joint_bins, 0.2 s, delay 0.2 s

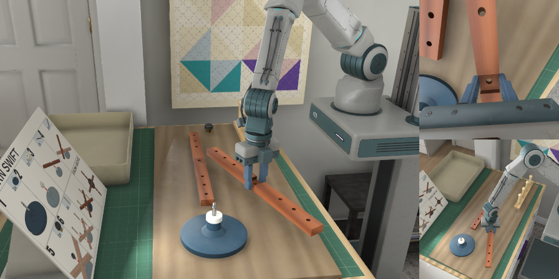R joints -18 46 20 107 -28 33 -55, 469 278 873, 0 0 -100, -93 -37 0, 36. Torso joints 585. Base. Camera 734 1203 1418, -14 -91 -40, -99 14 1

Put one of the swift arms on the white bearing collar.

131 136 139 107 124 147 100 59 128 128 128 128
